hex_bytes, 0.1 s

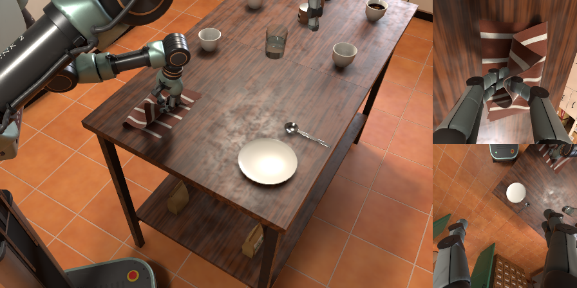R 135 360 638, 0 100 0, -21 0 98, 126, tips 0 -75 146, 12 74 147, -12 74 147. L -175 892 924, -25 97 5, -79 -24 56, 0, tips 0 7 146, 12 0 147, -12 -5 147. Camera 951, -1 76 65, 100 1 0

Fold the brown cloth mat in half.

8047FF8018008008000008008008008008008008008008008058057FF800800800FFF800800800800800800800800800
